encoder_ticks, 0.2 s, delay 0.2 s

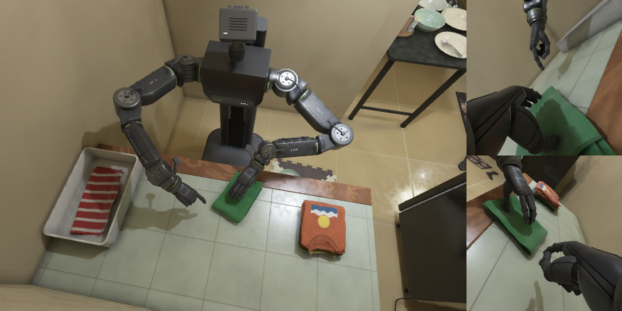R joints 102 33 -106 80 122 -52 -35, 582 -75 943, -1 -3 -100, 31 95 -3, 0, tips 28 66 79, 24 92 102, 4 34 54, -9 31 50, -19 31 46. L joints 68 58 -82 132 27 -52 60, 483 98 894, 30 -17 -94, -81 47 -34, 73, tips 12 -14 104, 18 -98 100, 3 -101 103, -11 -99 99, -26 -92 83. Torso joints 645. Base. Camera 865 122 1909, -46 -7 -89, -18 98 2
3213,2420,837,2961,3432,1460,1652,0,28,66,79,24,92,102,4,34,54,-9,31,50,-19,31,46,2817,2706,1114,3550,2353,1454,2736,73,12,-14,104,18,-98,100,3,-101,103,-11,-99,99,-26,-92,83,645,0,0,2048

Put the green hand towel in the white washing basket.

3213,2420,837,2961,3432,1460,1652,0,27,66,79,24,92,102,4,34,54,-9,31,50,-19,31,46,2816,2706,1114,3550,2351,1455,2737,76,13,-11,104,18,-98,100,4,-101,103,-11,-99,99,-26,-92,83,645,-7,0,2048
